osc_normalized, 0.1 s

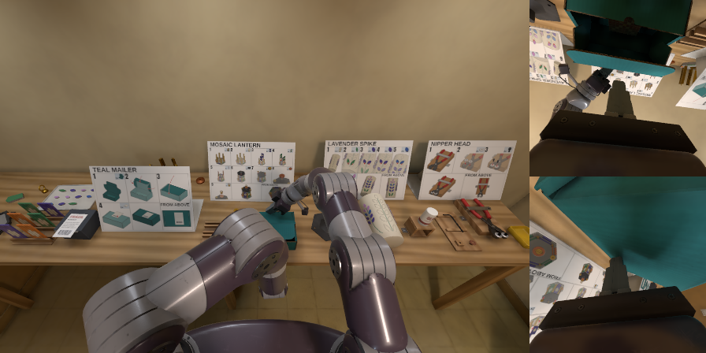R 592 -21 111, 12 56 -82, -97 23 1, 0. L 432 -18 196, 91 1 -42, -1 100 2, 0. Base. Camera 25 -1 864, 72 0 -70, 0 -100 0

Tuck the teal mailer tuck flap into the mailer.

[0.000, 0.000, 0.000, 0.000, 0.000, 0.000, 1.00, 0.000, 0.000, 0.000, 0.000, 0.000, 0.000, 1.00, 0.000, 0.000, 0.000]
